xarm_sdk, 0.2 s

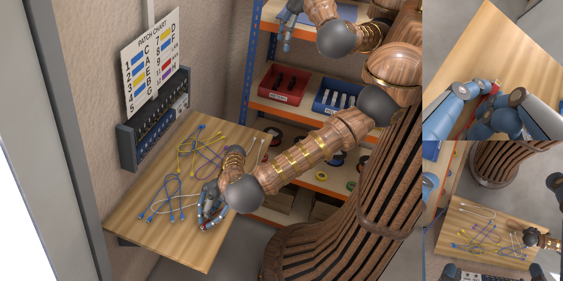R 356 -165 592, -20 15 -97, 43 90 5, 195, tips 0 -110 179, 109 0 179, 0 109 179, -109 0 179. L 531 357 34, 16 62 -77, 19 74 64, 0, tips 0 -19 150, 14 -2 182, 0 23 111, -14 -1 182. Base. Camera 266 1226 1254, 22 -72 -66, -94 -34 5
right.set_servo_cartesian([355.9, -165.2, 592.1, 177.0, -13.9, 154.9])
right.set_gripper_position(850)
right.move_thumb(0.0, -109.7, 178.9)
right.move_index(109.4, 0.0, 179.0)
right.move_middle(0.0, 109.5, 179.0)
right.move_ring(-109.4, 0.0, 179.0)
left.set_servo_cartesian([531.0, 357.2, 34.0, 140.1, 0.1, 165.9])
left.set_gripper_position(0)
left.move_thumb(0.0, -19.2, 149.7)
left.move_index(13.9, -2.2, 181.7)
left.move_middle(0.0, 23.2, 111.1)
left.move_ring(-13.9, -0.7, 182.0)
base.move(0.0, 0.0, 0.0)

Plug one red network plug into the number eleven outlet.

right.set_servo_cartesian([355.7, -165.3, 592.1, 177.0, -13.9, 154.9])
right.move_thumb(0.0, -109.6, 178.9)
right.move_middle(0.0, 109.4, 179.0)
left.set_servo_cartesian([532.0, 358.1, 50.0, 140.1, 0.1, 165.9])
left.move_thumb(0.0, -26.2, 141.1)
left.move_index(0.0, -2.4, 174.2)
left.move_middle(0.0, 25.9, 113.5)
left.move_ring(0.5, -0.5, 174.3)
base.move(0.0, 0.1, 0.0)
